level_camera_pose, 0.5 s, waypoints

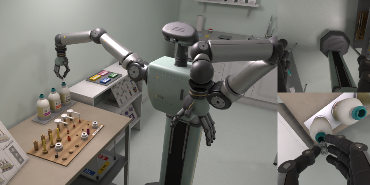R -514 703 1654, -4 100 -2, -80 -4 -60, 12, tips 0 -15 145, 23 11 146, 0 15 147, -23 11 146. L 218 520 758, 0 100 0, -83 0 56, 126, tips 0 76 145, 23 -74 147, 0 -74 147, -23 -74 147. Base. Camera 940, 2 44 90, 100 -5 0
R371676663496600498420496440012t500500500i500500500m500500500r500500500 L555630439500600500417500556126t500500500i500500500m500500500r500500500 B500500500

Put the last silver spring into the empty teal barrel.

R373680664497600498420496440000t500501499i500501500m500495498r500501500 L555630440500600500417500556126
